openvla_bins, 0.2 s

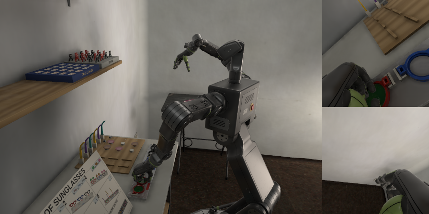R 143 -263 1691, -2 94 34, -77 -23 60, 96, tips 15 -12 123, 21 106 124, 4 106 125, -13 107 122, -28 104 102. L -94 374 1225, -3 94 34, 98 9 -15, 4, tips 17 -32 103, 19 -60 104, 6 -43 74, -10 -40 66, -21 -39 60. Base. Camera 782, 1 -94 -34

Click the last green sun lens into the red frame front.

128 128 128 128 128 128 255 128 128 128 128 128 128 128 128 128 128 128 128 128 128 128 128 124 127 128 128 128 64 128 132 130 128 123 129 128 128 128 128 128 128 128 128 128 128 128 128
